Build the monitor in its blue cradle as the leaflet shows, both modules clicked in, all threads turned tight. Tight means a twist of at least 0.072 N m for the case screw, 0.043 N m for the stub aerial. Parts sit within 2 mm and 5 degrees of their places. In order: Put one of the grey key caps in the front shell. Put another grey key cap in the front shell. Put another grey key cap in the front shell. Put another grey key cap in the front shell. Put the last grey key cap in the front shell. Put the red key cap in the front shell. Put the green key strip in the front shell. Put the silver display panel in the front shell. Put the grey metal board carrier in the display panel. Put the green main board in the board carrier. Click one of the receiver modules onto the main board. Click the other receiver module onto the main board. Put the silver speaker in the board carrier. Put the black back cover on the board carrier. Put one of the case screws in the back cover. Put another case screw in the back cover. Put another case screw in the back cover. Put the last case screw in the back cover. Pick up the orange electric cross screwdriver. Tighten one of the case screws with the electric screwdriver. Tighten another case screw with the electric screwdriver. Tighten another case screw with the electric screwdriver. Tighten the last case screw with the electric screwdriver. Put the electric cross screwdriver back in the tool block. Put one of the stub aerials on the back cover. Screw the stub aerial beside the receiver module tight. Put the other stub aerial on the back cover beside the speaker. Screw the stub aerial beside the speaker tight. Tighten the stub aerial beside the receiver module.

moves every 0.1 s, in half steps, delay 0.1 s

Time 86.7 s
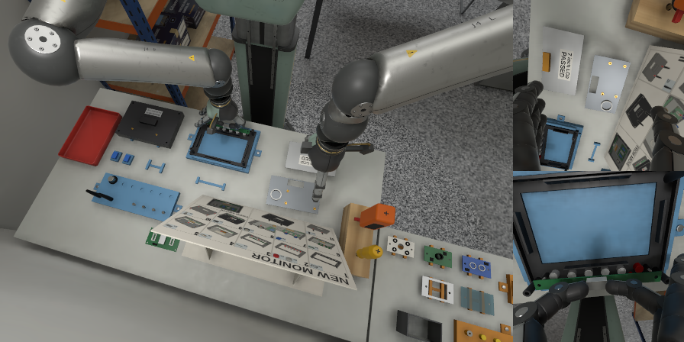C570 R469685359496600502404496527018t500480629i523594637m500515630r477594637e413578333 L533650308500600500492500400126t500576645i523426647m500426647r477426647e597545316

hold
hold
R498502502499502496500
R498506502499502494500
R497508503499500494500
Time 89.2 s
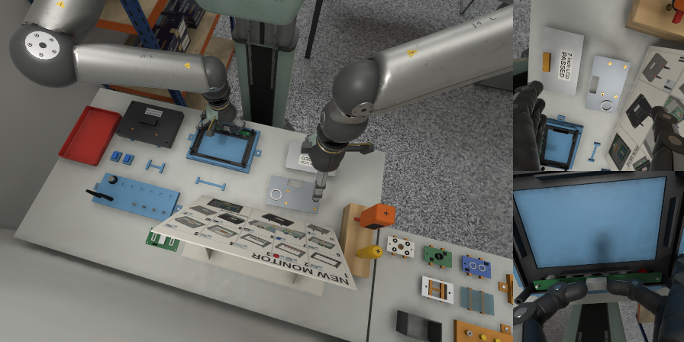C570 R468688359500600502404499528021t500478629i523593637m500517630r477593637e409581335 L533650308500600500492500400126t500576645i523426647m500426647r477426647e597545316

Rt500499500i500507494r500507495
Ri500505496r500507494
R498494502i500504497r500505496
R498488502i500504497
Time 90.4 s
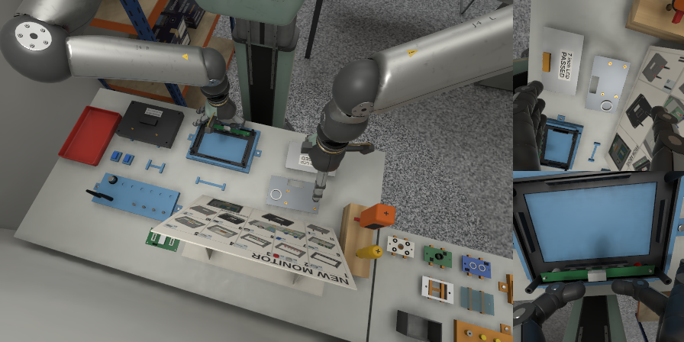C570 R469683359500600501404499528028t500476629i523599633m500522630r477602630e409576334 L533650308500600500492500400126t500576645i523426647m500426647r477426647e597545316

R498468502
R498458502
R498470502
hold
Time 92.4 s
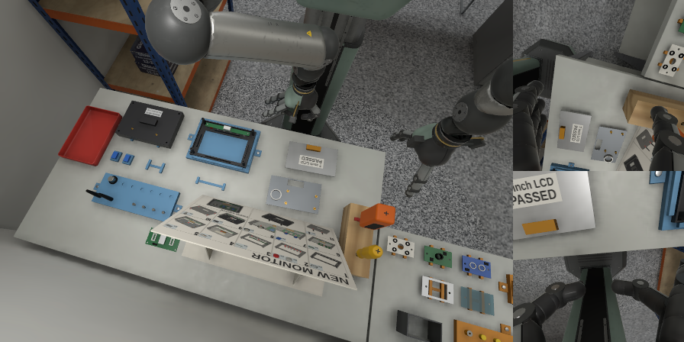C570 R530676362499600502404499529028t500476629i523599633m500522630r477602630e469571337 L594650310500600500491500400126t500576645i523426647m500426647r477426647e657545318

hold
hold
hold
hold
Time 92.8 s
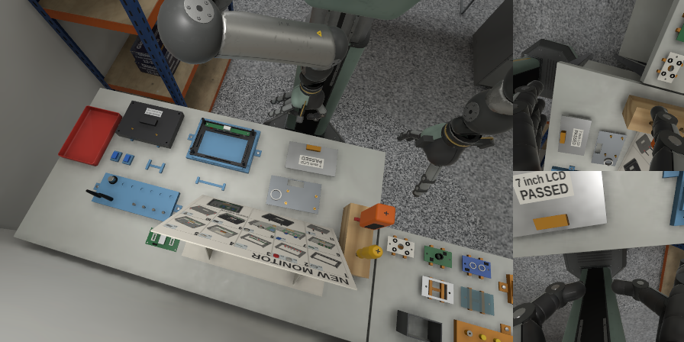C570 R530677362500600502404499529028t500476629i523599633m500522630r477602630e471571337 L594650310501600500491500400126t500576645i523426647m500426647r477426647e659545317

hold
hold
hold
hold
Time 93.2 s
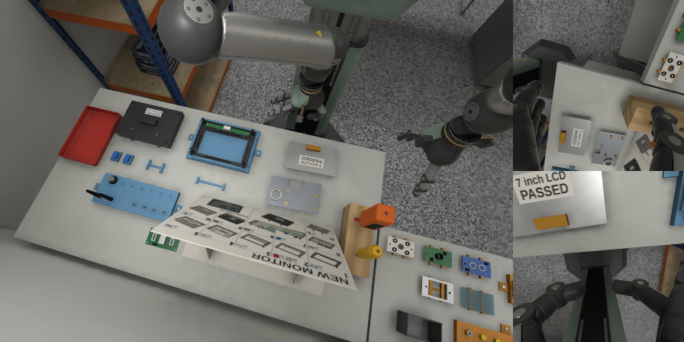C570 R532676362499600502404499529028t500476629i523599633m500522630r477602630e472571337 L596650310500600500491500400126t500576645i523426647m500426647r477426647e660545318

hold
R506508480500498500500t500498500m500502500
R519518457498496502500t500495500m500505500
R530528434498494502500t500491500m500509500
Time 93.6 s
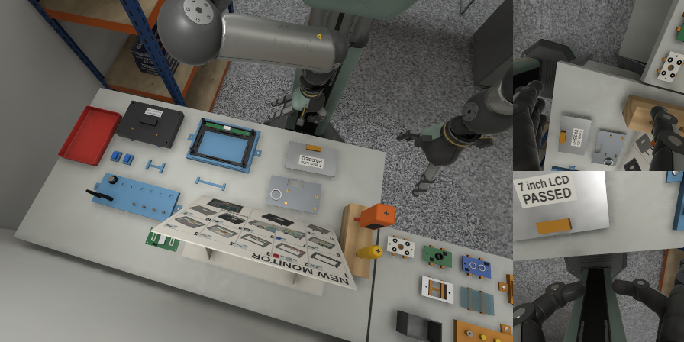C570 R534679355498600502404498526033t500474629i523599633m500525630r477602630e473572336 L595650310500600500491500400126t500576645i523426647m500426647r477426647e659545318

R534534425498492502500t500491500m500508500
R528534432498494502500t500494500
R518530451498496502500
R509518475
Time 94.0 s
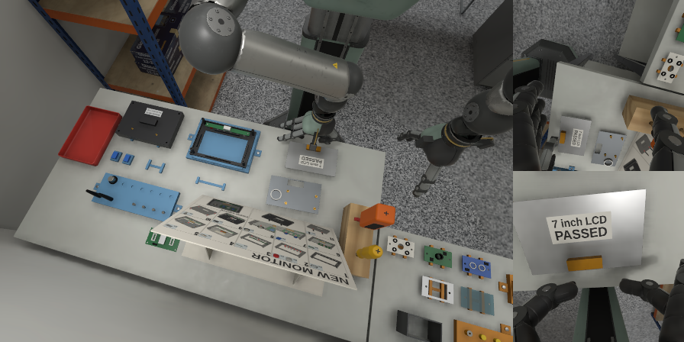C570 R539686342496600501403496523047t500467629i523599633m500531631r477602630e480575335 L595650310500600500491500400126t500576645i523426647m500426647r477426647e659545318

R501504496
hold
hold
R505512497
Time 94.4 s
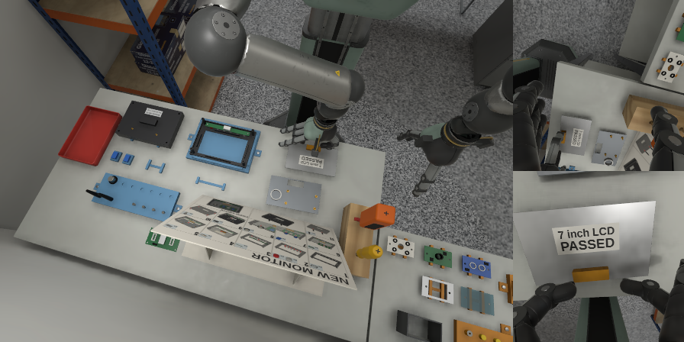C570 R540687341496600501403496523048t500466629i523599633m500532631r477602630e480576335 L595650310500600500491500400126t500576645i523426647m500426647r477426647e659545318

R510524491
R507526494
R502522498
R498512502498500498500
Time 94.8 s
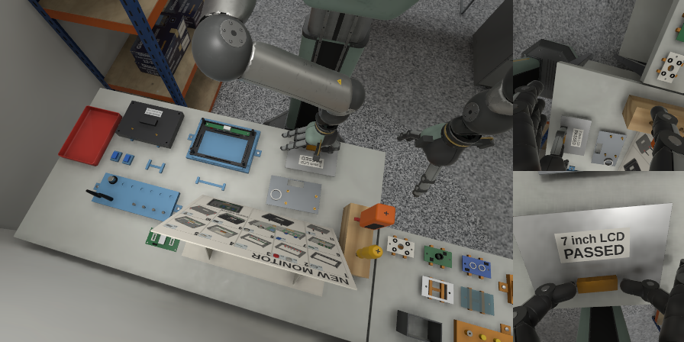C570 R541692340496600501403496523048t500466629i523599633m500532631r477602630e483580335 L595650310500600500491500400126t500576645i523426647m500426647r477426647e659545318

R498502502
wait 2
Rt500501500m500498500
Rt500504500m500495500
hold
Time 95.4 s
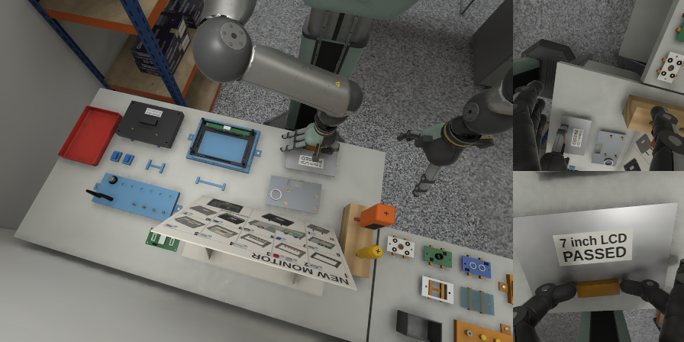C570 R541693340497600500403497522045t500467629i523599633m500530631r477602630e483580335 L595650310500600500491500400126t500576645i523426647m500426647r477426647e659545318

Rt500499501m500499500
Rt500506499i500502498m500489496r500499501
Rt500513495i500499500m500478489r500496504
Rt500519492i500496503m500472484r500493506
Ri500496503m500474486r500493506
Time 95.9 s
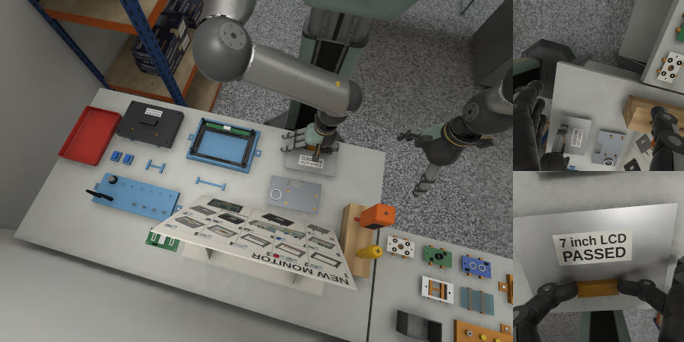C570 R541693340497600500403497522041t500468629i523594636m500527629r477599633e482580335 L595650310500600500491500400126t500576645i523426647m500426647r477426647e659545318

Rt500520491i500497502m500472486r500493505
Ri500498501r500494505
Rr500495503
Ri500506495m500471485r500507494
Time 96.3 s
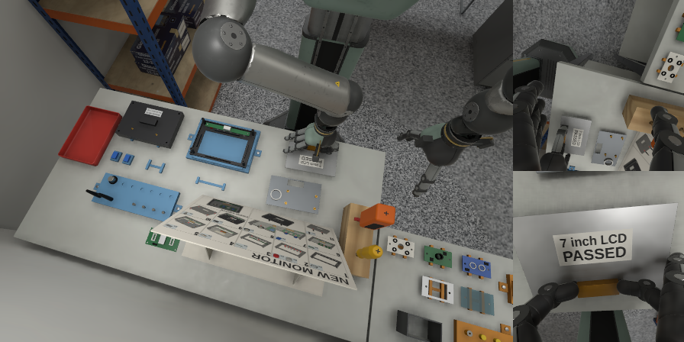C570 R541693340497600500403497523041t500469629i523588641m500528630r477591639e482580335 L595650310500600500491500400126t500576645i523426647m500426647r477426647e659545318

Rr500511491
Rr500512490
Ri500507495
hold
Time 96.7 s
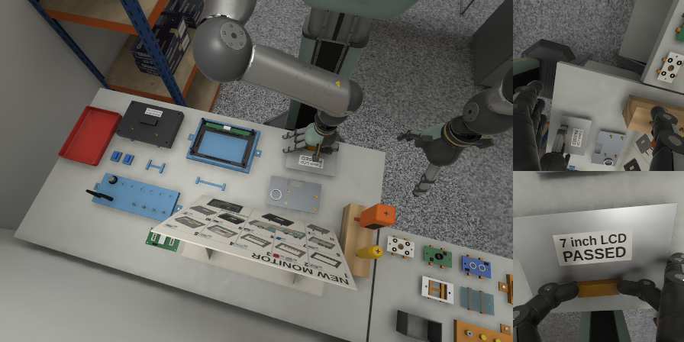C570 R541693340497600500403497522041t500469629i523590639m500528630r477602629e483580335 L595650310500600500491500400126t500576645i523426647m500426647r477426647e659545318

Ri500506495
Ri500506495
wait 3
R498492502
R498482502
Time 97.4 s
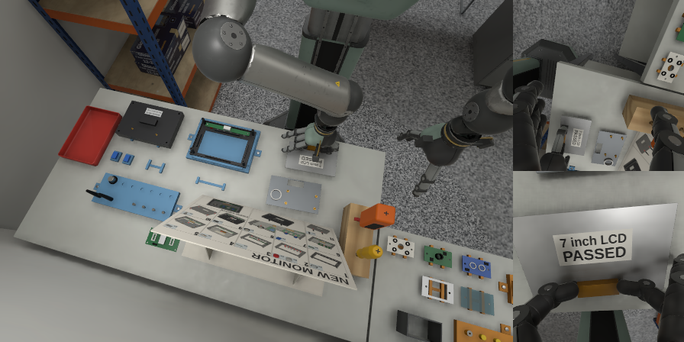C570 R541692340497600500403497522041t500469629i523594637m500528630r477603628e482580335 L595650310500600500491500400126t500576645i523426647m500426647r477426647e659545318

R498470502
R498460502
R495444503
R484430504
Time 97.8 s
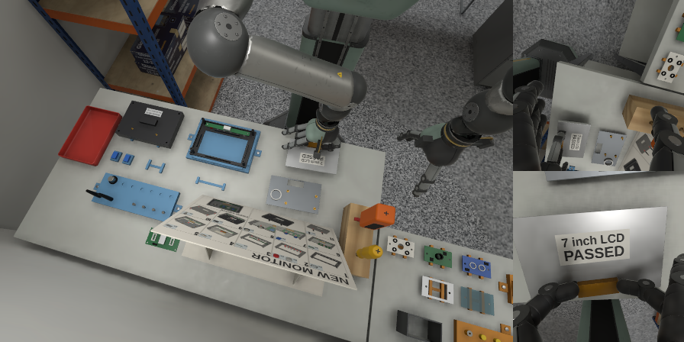C570 R540681340497600500403497523041t500469629i523594637m500528631r477603628e481574335 L595650310500600500491500400126t500576645i523426647m500426647r477426647e659545318

R449442510
R414466517e419462522
R396484519500502500500e403474534
R390494521e399482543
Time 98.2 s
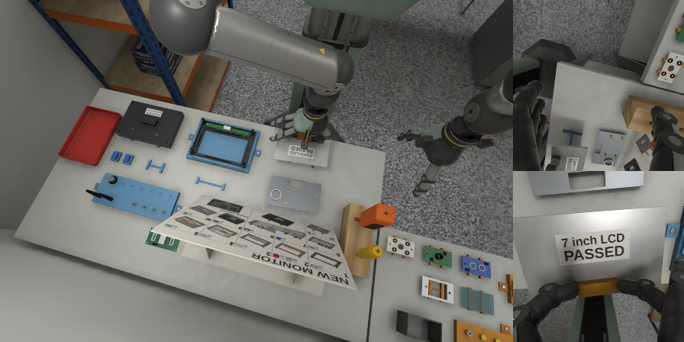C570 R525675342497600500403497523041t500469629i523594637m500528631r477603628e464565339 L595650310500600500491500400126t500576645i523426647m500426647r477426647e659545318

R392500520500502500500e403486551
R396500519500504500500
R396498519
R394498520498502502500
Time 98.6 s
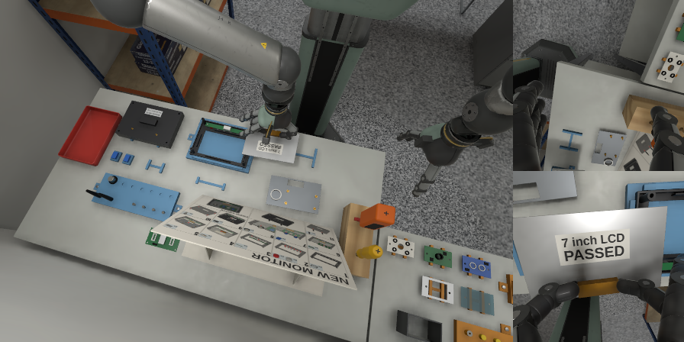C570 R501675346497600500403497525041t500469629i523594637m500528631r477603628e442563353 L595650310500600500491500400126t500576645i523426647m500426647r477426647e660545318

R394498520498502502500e405506595
R393498518e409518607
R392502520500502500500e418520617
R398504519498504500500e435514611
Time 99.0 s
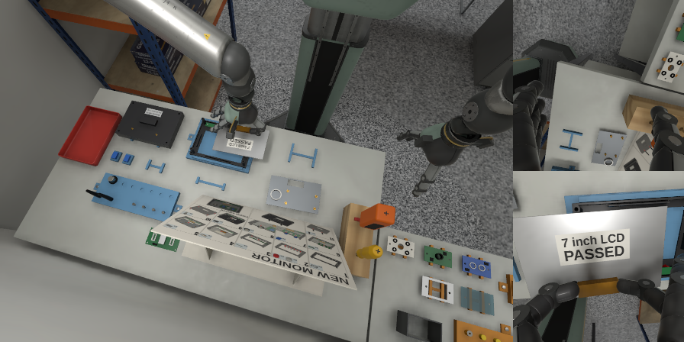C570 R474675351497600500404497527041t500469629i523594637m500528631r477603628e422565376 L595650310500600500491500400126t500576645i523426647m500426647r477426647e660545318

R427518514e463516574 Le500502498
R459528507e484522538
R482520502e495520515
R496506501
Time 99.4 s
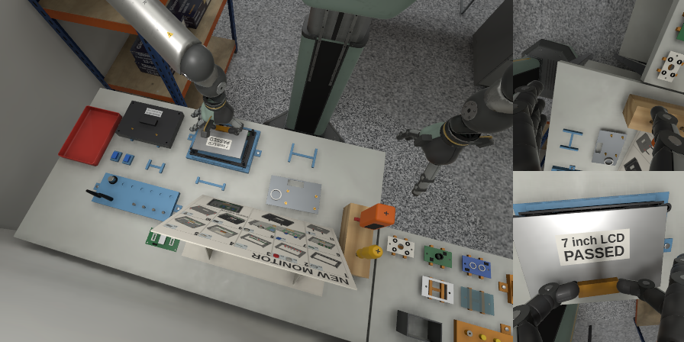C570 R466680353497600499404497527041t500469629i523594637m500528631r477603628e417569388 L595650310500600500491500400126t500576645i523426647m500426647r477426647e659545318

hold
hold
hold
hold
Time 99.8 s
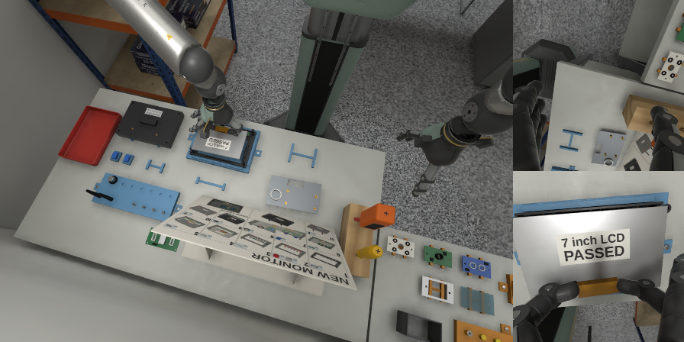C570 R466680353497600499404497528041t500469629i523594637m500528631r477603628e417569388 L595650310500600500491500400126t500576645i523426647m500426647r477426647e659545318

R502498500
R504498499
hold
hold
hold
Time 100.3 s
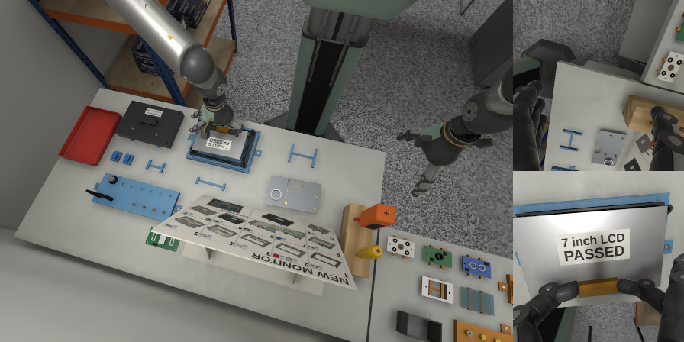C570 R466680352497600499404497528041t500469629i523594637m500528631r477603628e417569388 L595650310500600500491500400126t500576645i523426647m500426647r477426647e659545318

R502500500494496510500
R503504497489490517500
R504514499492492512500
R502524502
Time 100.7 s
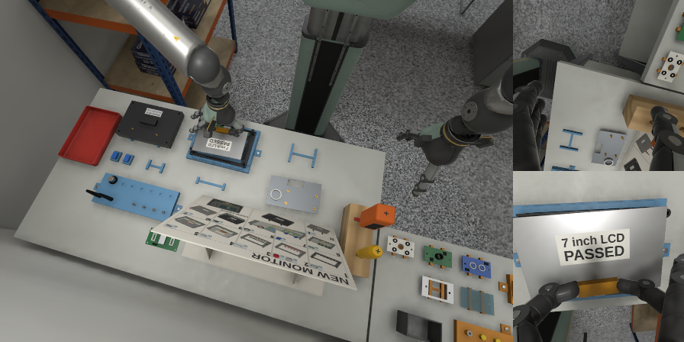C570 R466681351489599494403491523041t500469629i523594636m500528631r477603628e419571383 L595650310500600500491500400126t500576645i523426647m500426647r477426647e659545318

R500518502
hold
hold
hold
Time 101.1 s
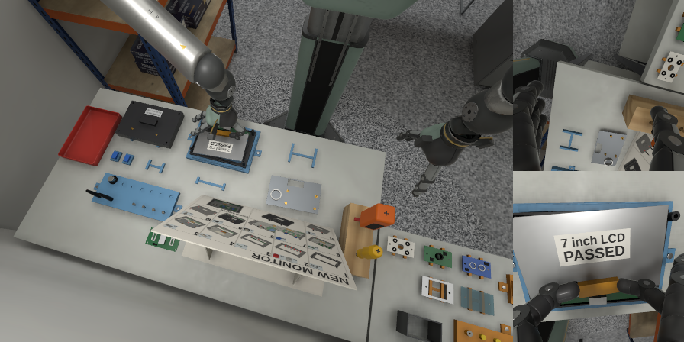C570 R466684352489599494403491523041t500470629i523594636m500528631r477603628e419572383 L595650310500600500491500400126t500576645i523426647m500426647r477426647e659545318

R504504499505502503500
R507508494508504506500
R505508495
R502508500
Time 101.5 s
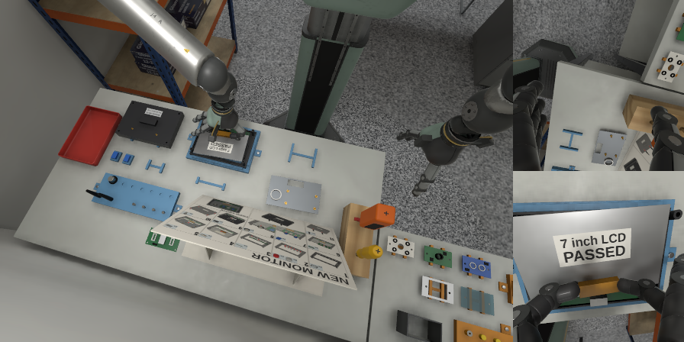C570 R467685351486599497404488525040t500471628i523594636m500529632r477603628e422573378 L595650310500600500491500400126t500576645i523426647m500426647r477426647e659545318

R500508502
R501508504 L501498504
R500508502
R500506502
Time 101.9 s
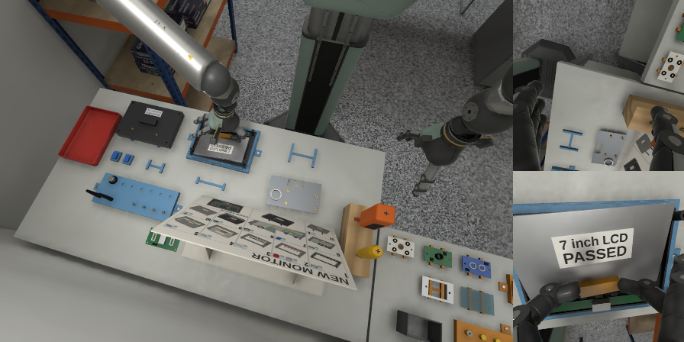C570 R467687351487599497404488525040t500471628i523594636m500529632r477603628e422574378 L595650310500600500491500400126t500576645i523426647m500426647r477426647e660545318

R500504502
hold
hold
R500488502
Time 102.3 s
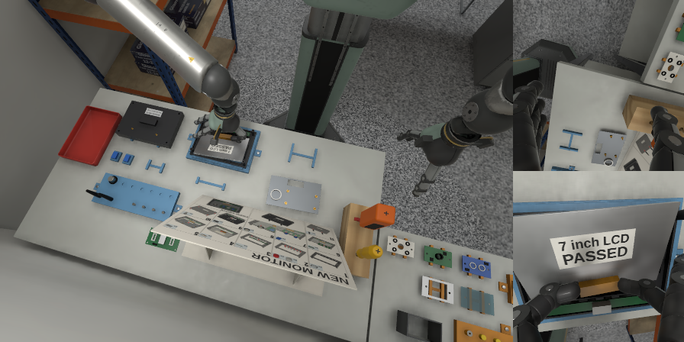C570 R467688351486599497404487525041t500471628i523594636m500529632r477603628e422575378 L595650310500600500491500400126t500576645i523426647m500426647r477426647e660545318

R500476502
R500482502
R500492502
hold
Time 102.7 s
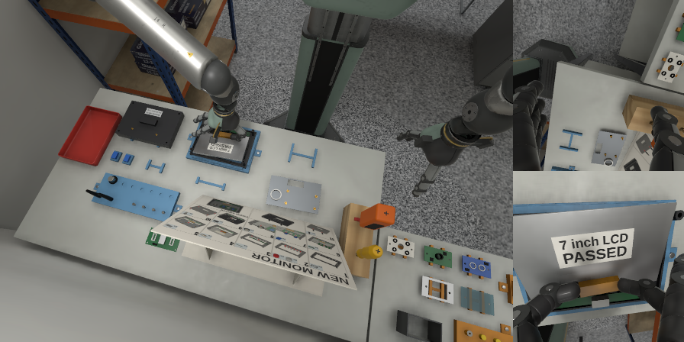C570 R467685351486599498404487525040t500471628i523594636m500529632r477603628e422573378 L595650310500600500491500400126t500576645i523426647m500426647r477426647e660545318

hold
R500498500512504499500
R500498502525508501500
R502500500527506500500
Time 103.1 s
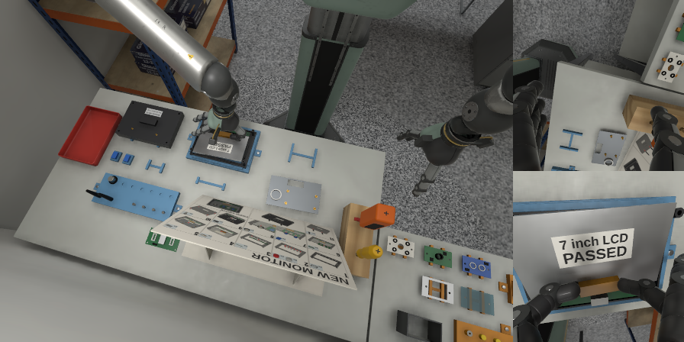C570 R467685351486599507405485526040t500471628i523594636m500529632r477603628e424573374 L595650310500600500491500400126t500576645i523426647m500426647r477426647e660545318

R502504502520504499500e521498467
R501506504
R500506502502502500500
R500508502
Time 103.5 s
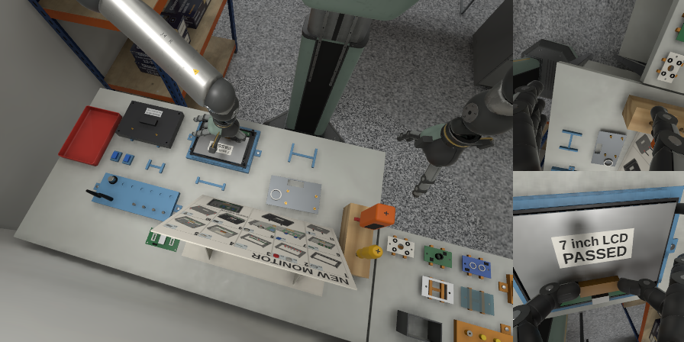C570 R467687351487598517405483527040t500471628i523594636m500529632r477603628e427573370 L595650310500600500491500400126t500576645i523426647m500426647r477426647e660545318

R500508502
R500508502
R500506502
R500504502
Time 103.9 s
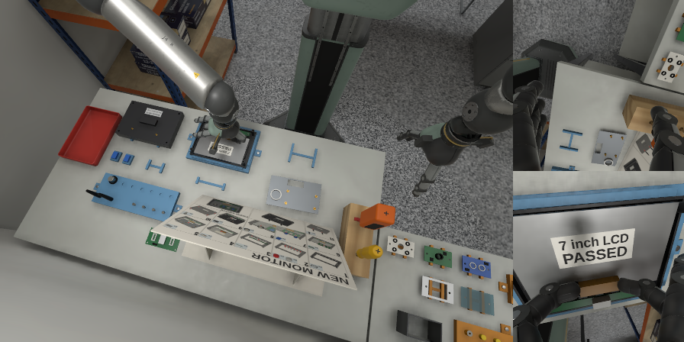C570 R467689351487598517405483527040t500471628i523594636m500529632r477603628e427574370 L595650310500600500491500400126t500576645i523426647m500426647r477426647e660545318

hold
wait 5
R498500502
hold
hold
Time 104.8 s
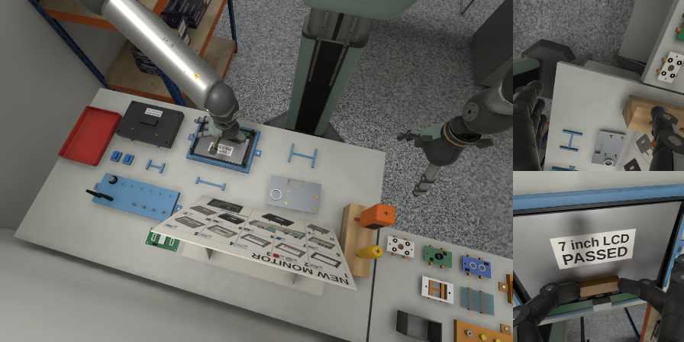C570 R467689351487598516405483527040t500471628i523594636m500529632r477603628e427575370 L595650310500600500491500400126t500576645i523426647m500426647r477426647e660545318

hold
R500488502
R500476502
R500472502
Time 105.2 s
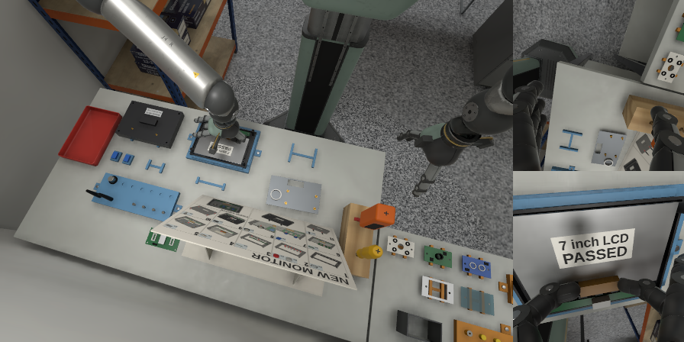C570 R467687351487598516405483527040t500471628i523594636m500529632r477603628e426573370 L595650310500600500491500400126t500576645i523426647m500426647r477426647e660545318

R500470502
R500470502
R500472502
R500484502
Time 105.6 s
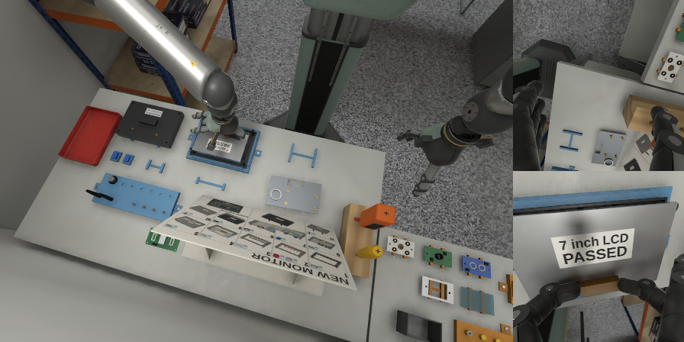C570 R467681351487598516405483527040t500471628i523594636m500529632r477603628e425570372 L595650310500600500491500400126t500576645i523426647m500426647r477426647e660545318

hold
hold
R501510504504498499500
R503522505505498497500
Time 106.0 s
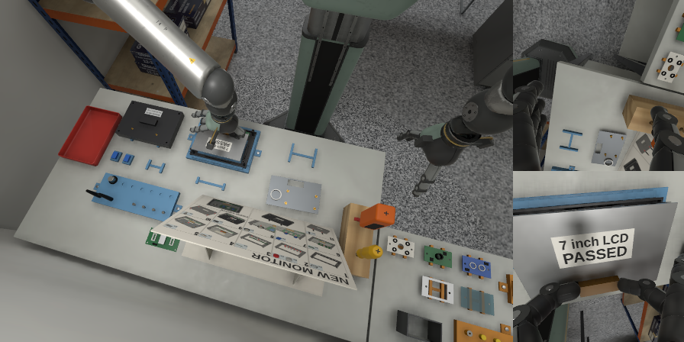C570 R467682352488598518405483526040t500471628i523594636m500529632r477603628e426570371 L595650310500600500491500400126t500576645i523426647m500426647r477426647e660545318

R503526503
R501524504
R500514502
hold
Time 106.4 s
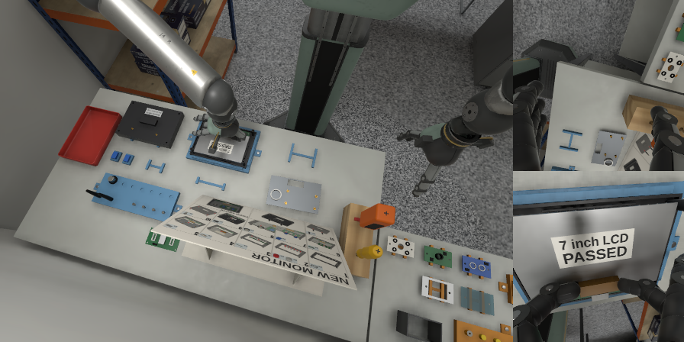C570 R467687352489597519405484526040t500471628i523594636m500529632r477603628e426574370 L595650310500600500491500400126t500576645i523426647m500426647r477426647e660545318

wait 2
R500498502
hold
R501504504
R501508504
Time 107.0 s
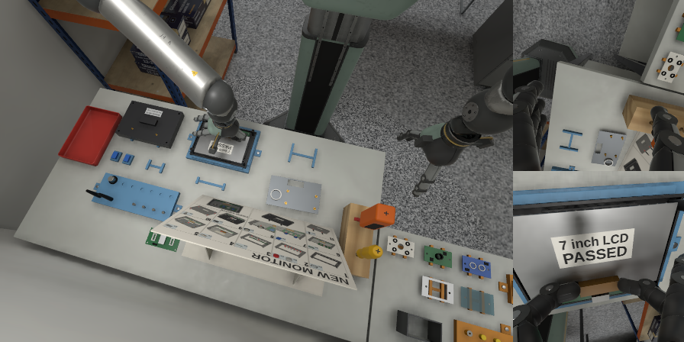C570 R468687352489598519405484526040t500471628i523594636m500529632r477603628e426574370 L595650310500600500491500400126t500576645i523426647m500426647r477426647e660545318

R501508504
R500508502
R500508502
R500508502
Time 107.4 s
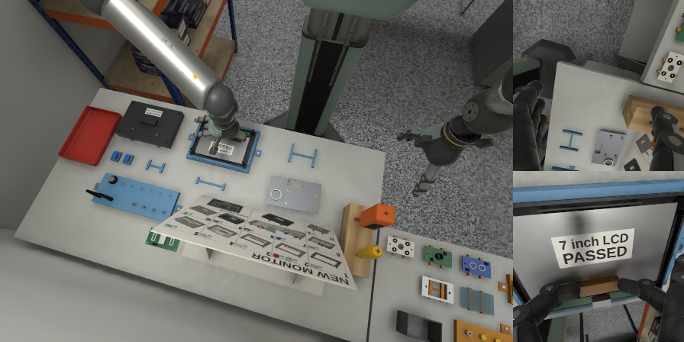C570 R468689352489598519405484526040t500471628i523594636m500529632r477603628e427575370 L595650310500600500491500400126t500576645i523426647m500426647r477426647e660545318

hold
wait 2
R500500502500500500500t500509496m500483493
Rt500501500i500501500m500499500
Rt500499500m500501500
